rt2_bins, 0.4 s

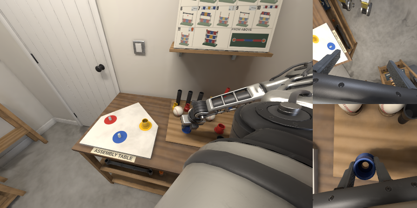R 259 -454 89, 24 -19 -95, -62 -79 0, 41. L 292 177 570, 0 0 -100, 0 100 0, 110. Base. Head -43 40. Camera 102 -58 587, 56 -52 -64, -68 -73 0

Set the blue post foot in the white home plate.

0 140 143 142 128 128 144 183 128 128 128 128 128 128 0 128 128 128 128 128
